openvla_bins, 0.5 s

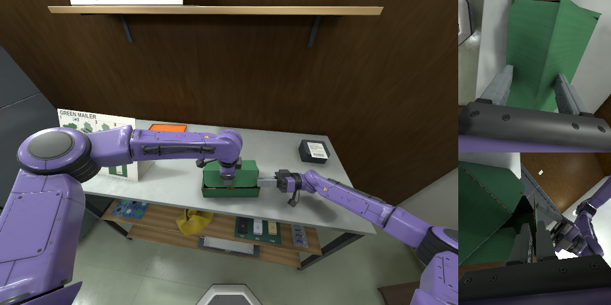R 120 116 604, -100 1 -1, 1 22 -98, 12. L -5 83 606, 0 49 87, -1 -87 49, 67. Base. Head 0 44. Camera 620, 0 -72 -69

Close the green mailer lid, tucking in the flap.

139 123 136 74 142 124 24 128 128 128 128 128 128 181 128 128 128 128 128
